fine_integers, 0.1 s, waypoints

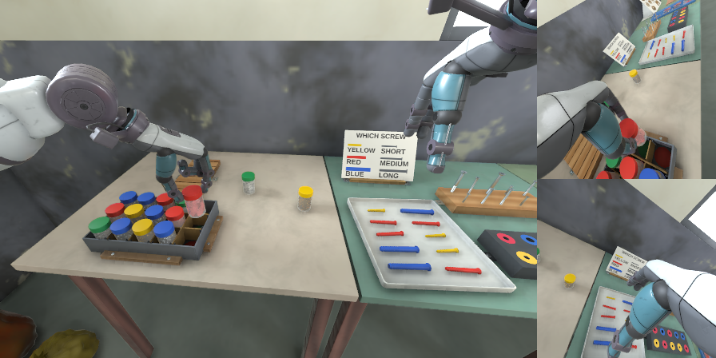R 670 -116 305, 0 0 -100, 100 0 0, 119, tips 21 -14 152, 30 130 154, 6 130 155. L 585 328 158, 0 0 -100, -83 55 0, 23, tips 21 -27 153, 23 -85 155, 9 -55 79. Camera 260 29 455, 79 27 -55, 32 -95 0
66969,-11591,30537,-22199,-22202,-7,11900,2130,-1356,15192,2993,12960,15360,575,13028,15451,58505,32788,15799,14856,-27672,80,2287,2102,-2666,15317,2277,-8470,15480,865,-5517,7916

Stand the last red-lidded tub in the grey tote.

67007,-11507,30587,-22209,-22212,2,11900,2124,-1353,15192,2996,12954,15362,572,13023,15453,54697,33267,15701,15164,-27448,-84,777,2274,-4574,14925,2554,-6570,14973,865,-5519,7906
